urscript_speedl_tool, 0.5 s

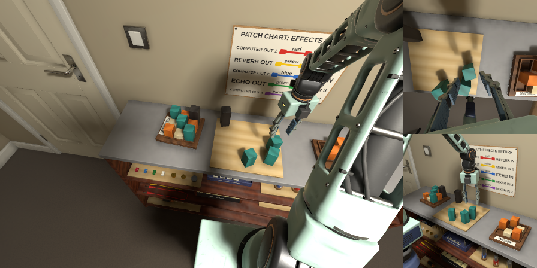R 309 588 443, 0 100 -1, 98 0 18, 58. Base. Camera 1569, 0 81 59, 100 0 0

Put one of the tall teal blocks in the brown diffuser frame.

speedl(in_tool([0.001, -0.003, 0.072, 0.00, 0.00, -0.04]), a=5)
rq_move(148)
set_base([0.000, 0.000, 0.000])
